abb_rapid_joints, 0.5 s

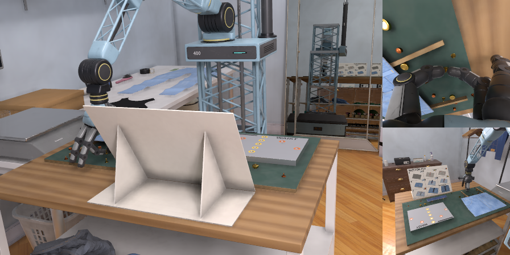R joints 7 61 -1 77 1 42 17, 853 -103 35, 1 0 -100, 91 -42 1, 4, tips 0 -16 158, 30 106 170, 0 12 160, -30 106 170. Torso joints 580. Base. Camera 1952 777 520, -86 -43 -29, -43 90 -7
MoveAbsJ [7.1,60.9,-0.6,77.1,1.1,41.6,16.6], vmax, fine, tool0;
g_MoveTo 4.4;
Set_thumb [0.0,-15.6,157.9];
Set_index [30.3,106.5,170.1];
Set_middle [0.0,12.1,160.1];
Set_ring [-30.3,106.5,170.1];
Set_torso [580.0];
Set_base [0.0,0.0,0.0];

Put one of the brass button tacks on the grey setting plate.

MoveAbsJ [2.4,54.2,-1.3,85.8,1.3,39.5,20.6], vmax, fine, tool0;
g_MoveTo 0.0;
Set_thumb [0.0,-13.1,156.4];
Set_index [30.3,105.8,170.7];
Set_middle [0.0,9.1,158.1];
Set_ring [-30.3,105.8,170.3];
Set_base [0.1,0.0,0.0];
